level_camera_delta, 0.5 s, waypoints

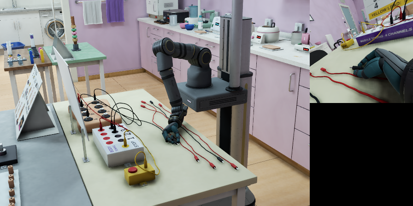R 60 688 1403, 34 41 -85, -93 0 -37, 6, tips 14 25 105, 13 52 105, 5 36 62. Base. Camera 1456, -1 34 94, 100 4 0

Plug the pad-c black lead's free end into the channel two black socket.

R500501500500500500494t500514497i502487497m500500498 B500500500
